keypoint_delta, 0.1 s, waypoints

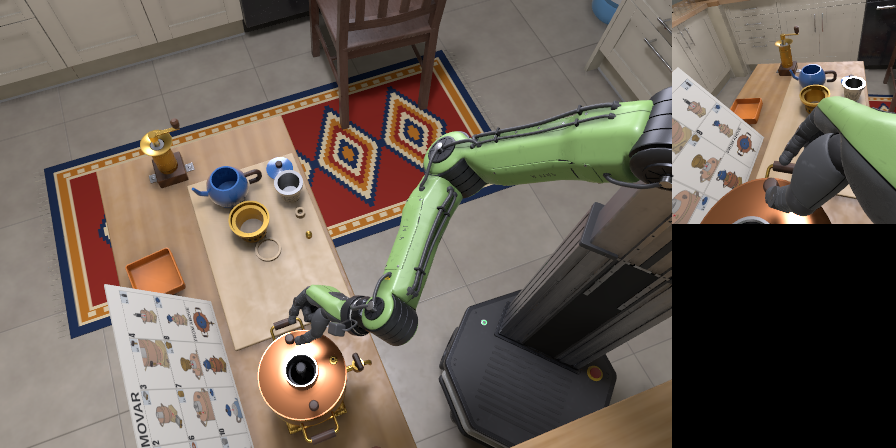R -83 986 283, -57 76 -33, -33 16 93, 15, tips 15 26 125, 15 68 125, 7 43 74, -10 40 66. Camera 1249, -1 89 45, 100 1 0

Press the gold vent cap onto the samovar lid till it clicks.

R500463475505495487495495493t500497500i500504501m500500500r500501499
